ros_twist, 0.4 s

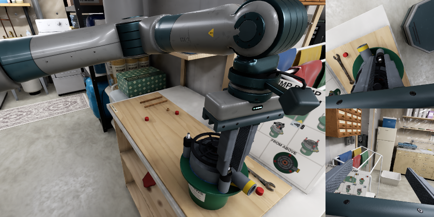R 520 -382 536, 98 19 -7, 18 -98 -3, 128. L 542 -150 209, 1 0 -100, -97 25 -1, 23. Base. Camera 298 -293 491, 44 74 -50, 86 -52 -1

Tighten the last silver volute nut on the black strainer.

right_twist: {linear: {x: 0.000, y: 0.000, z: 0.000}, angular: {x: 0.00, y: 0.00, z: 0.00}}
right_gripper: {position: 0.128}
left_twist: {linear: {x: 0.000, y: 0.001, z: 0.000}, angular: {x: -0.02, y: 0.00, z: 2.07}}
left_gripper: {position: 0.023}
cmd_vel: {linear: {x: 0.000, y: 0.000}, angular: {z: 0.000}}
